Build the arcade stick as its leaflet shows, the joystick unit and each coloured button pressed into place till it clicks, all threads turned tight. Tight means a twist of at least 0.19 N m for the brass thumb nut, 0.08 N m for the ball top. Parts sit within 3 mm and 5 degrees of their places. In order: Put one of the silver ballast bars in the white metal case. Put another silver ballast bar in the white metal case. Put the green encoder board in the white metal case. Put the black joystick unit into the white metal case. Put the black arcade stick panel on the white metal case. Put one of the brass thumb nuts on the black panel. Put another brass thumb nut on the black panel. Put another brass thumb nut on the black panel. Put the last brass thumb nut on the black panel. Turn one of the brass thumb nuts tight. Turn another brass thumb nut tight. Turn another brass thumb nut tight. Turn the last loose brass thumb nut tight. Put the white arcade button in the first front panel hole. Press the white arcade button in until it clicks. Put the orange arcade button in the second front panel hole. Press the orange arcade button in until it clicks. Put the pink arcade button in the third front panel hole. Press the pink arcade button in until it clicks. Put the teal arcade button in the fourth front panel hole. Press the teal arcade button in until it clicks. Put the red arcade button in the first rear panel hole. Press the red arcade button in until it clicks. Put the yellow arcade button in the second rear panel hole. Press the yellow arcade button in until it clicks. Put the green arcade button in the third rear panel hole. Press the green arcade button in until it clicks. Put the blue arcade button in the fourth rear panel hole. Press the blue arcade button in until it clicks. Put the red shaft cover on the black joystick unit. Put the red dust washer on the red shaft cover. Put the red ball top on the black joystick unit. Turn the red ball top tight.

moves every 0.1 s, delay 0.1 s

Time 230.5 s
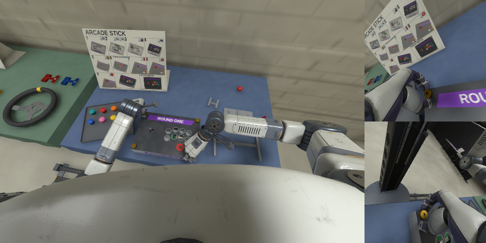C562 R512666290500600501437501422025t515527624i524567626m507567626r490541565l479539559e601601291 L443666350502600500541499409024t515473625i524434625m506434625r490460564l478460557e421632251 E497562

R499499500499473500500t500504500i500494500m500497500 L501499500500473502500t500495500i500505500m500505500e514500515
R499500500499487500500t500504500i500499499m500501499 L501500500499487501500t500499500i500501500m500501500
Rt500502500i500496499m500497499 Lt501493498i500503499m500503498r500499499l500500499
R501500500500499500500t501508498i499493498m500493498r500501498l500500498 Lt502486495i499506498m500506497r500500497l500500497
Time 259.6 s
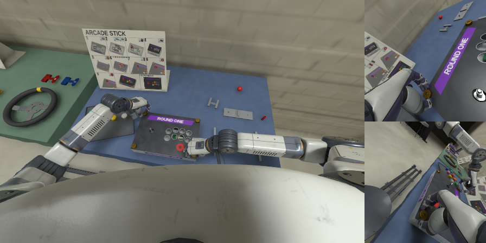C562 R512666290500600500401500512019t515530625i524563626m506566626r490541566l479539560e615600274 L443666350500600500440500420022t515472624i523435625m506435625r490459566l478461560e388613260 E497562

Rt500505498m500496498 Lt500501500m500499500
Rt502517494i498492497m500491496r500500497l500500498 L500501500t501489497i499505499m499506498r500500499l500500499
Rt503528488i498486494m499486493 Lt502477492i499510496m499511495r500500497l501500497
Rt503529488i498485494m499485494r500500497l501500497 Lt503473490i498512495m499513494
Rt503529488i497484494m499484493r500500497l501501497 Lt502479493i499509497m500510496r500500497l501499497
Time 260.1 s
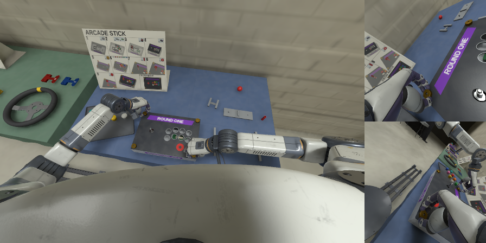C562 R512666290500600500401500512015t516532624i524562625m505564625r490540563l479539558e615600274 L443666350500600500440500420016t515469624i524439625m506437625r490460563l479461557e388613260 E497562

R500499500500509500500r500500497 L500500500500509500500i498510497m500510496r500500497l501499497
R500499500500524500500r500500497l500500498 L500500501500524500500e497491513
R500499501500528500500r500500497l500500498 L500500501500528500500t501479493r500500497l500500498
R501499502501518500500 L500499501500517499500t499478492i498511496m500511496l500500498
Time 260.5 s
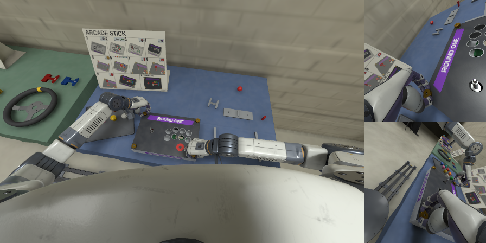C562 R512666289500600499407500536014t514533624i523560625m505565626r490540560l479539555e615605266 L443666350500600500423500436016t518469624i523438625m506438625r490460560l479460554e388610264 E497562

Ri498487495r500501497l500501498 Lt497479493i499510497m500510496r500499497l500500498
L500500501500501500500t496477492i498512496m500511496l500499498
Lt496474490i498513496m500512495r500499498
Rm500482492r499501499l500501499 Lt497471488i498514495m500513494r500499498l500499499
R501500503500501500500 L500500501500502500500t496472488l500499499
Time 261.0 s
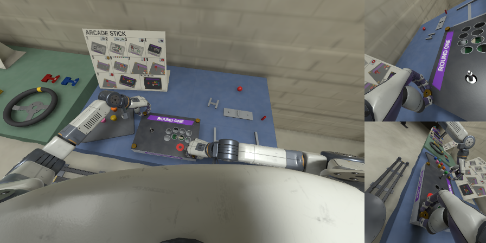C562 R512666289499600500409500540014t514533624i523559625m505565626r490541557l479540553e615606265 L443666350500600500420500440015t519468624i524439625m506438625r490459557l479460552e387610265 E497562

R501500503500506500500 L500500500500508500500r499499499
R501499502500512499500t506528488r500501499l500501499 L501500500500516500500r499499499
R501499502500515499500 L501500500500521500500
R501500503501515500500 L501500500499521500500t494473488
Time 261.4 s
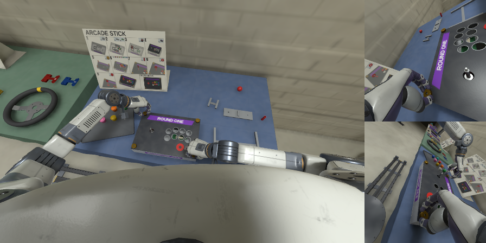C562 R512666289500600499413500549014t512533624i523559625m506566626r490542556l478542551e614609260 L443666350500600500412500452014t521468624i525439625m506438625r490458556l478459551e388609268 E497562

R502500503501510500500 L501500500499513500500
Lt491474489m500514494
Rt510529488i498490496 L500500501
L500500501500501500500t489474488
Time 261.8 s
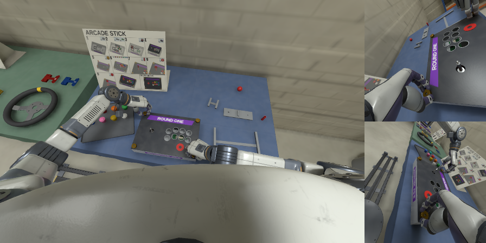C562 R512666289499600500419500559014t511533624i523558625m506566626r490543556l478542551e613610258 L443666350500600500406500466013t522467624i525440625m505438625r490457556l478458551e389608270 E497562

hold
hold
R501500503500508499500 L500500501500508500500t488474488m501514493
R501499502500515499500t511529488i497489496m499480491 L500500500500515500500
R501499502500513500500 L500499500500513500500t487474488
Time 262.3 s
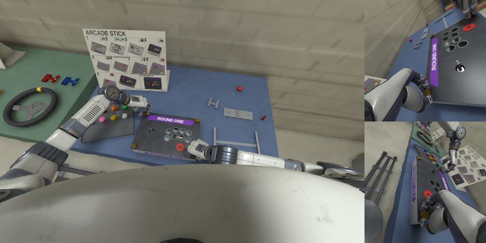C562 R512666289500600500423500563014t512533624i524559625m506566626r490543556l478542551e611612255 L443667350501600500404501472013t521467624i524441625m506437625r490457556l478458551e390608272 E497562

Rt507526489 Li498509496
Rt496519491i498489496m501481493 Lt489475489i498507497m499517492
Rt494510495 L500499504
Ri499489495
